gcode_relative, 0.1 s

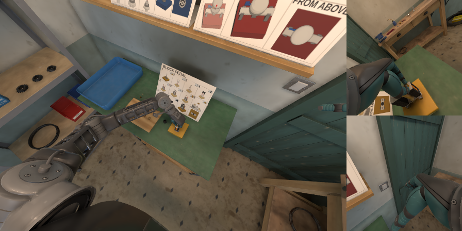R 539 -258 612, 49 29 -82, 50 -87 0, 96, tips 15 -12 123, 21 106 124, 4 106 125, -13 107 122. L 465 148 138, 2 0 -100, 2 100 0, 0, tips 15 -35 123, 16 -57 124, 6 -44 65, -10 -42 58. Base. Head 31 64. Camera 213 32 845, 38 22 -90, 51 -86 0

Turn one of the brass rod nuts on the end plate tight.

T2 G91 G1 X0.1 Y0.7 Z0.0 A-0.1 B0.0 C-11.9 S0.0
